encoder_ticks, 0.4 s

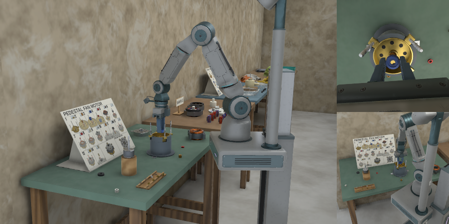R joints -11 22 -32 128 21 34 -14, 425 -114 948, 1 -1 -100, -40 -92 0, 29. Torso joints 548. Base. Camera 417 1822 1450, -2 -98 -21, -100 1 1
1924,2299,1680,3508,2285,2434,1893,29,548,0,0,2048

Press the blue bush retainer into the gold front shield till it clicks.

1946,2324,1703,3514,2312,2405,1869,0,548,0,0,2048
